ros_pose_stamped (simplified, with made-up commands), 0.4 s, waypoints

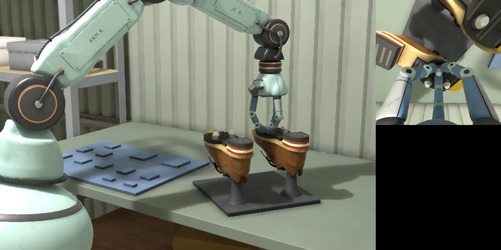R 492 -292 951, 0 0 -100, 48 88 0, 13, tips 0 -13 146, 12 8 146, -13 9 146. Base. Camera -780 -982 1295, 78 59 -23, 60 -80 -1
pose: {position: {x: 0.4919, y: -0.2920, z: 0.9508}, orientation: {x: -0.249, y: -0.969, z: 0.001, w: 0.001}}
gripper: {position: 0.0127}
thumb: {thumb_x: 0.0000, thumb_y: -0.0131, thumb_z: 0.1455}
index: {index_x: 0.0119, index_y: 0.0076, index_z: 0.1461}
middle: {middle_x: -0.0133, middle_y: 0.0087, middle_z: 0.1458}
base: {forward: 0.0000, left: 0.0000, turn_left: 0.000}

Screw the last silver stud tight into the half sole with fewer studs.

pose: {position: {x: 0.4918, y: -0.2920, z: 0.9509}, orientation: {x: -0.642, y: -0.767, z: 0.001, w: 0.002}}
gripper: {position: 0.0000}
thumb: {thumb_x: -0.0010, thumb_y: -0.0073, thumb_z: 0.1433}
index: {index_x: 0.0028, index_y: 0.0033, index_z: 0.1417}
middle: {middle_x: -0.0016, middle_y: 0.0016, middle_z: 0.1398}
base: {forward: 0.0001, left: 0.0000, turn_left: 0.000}
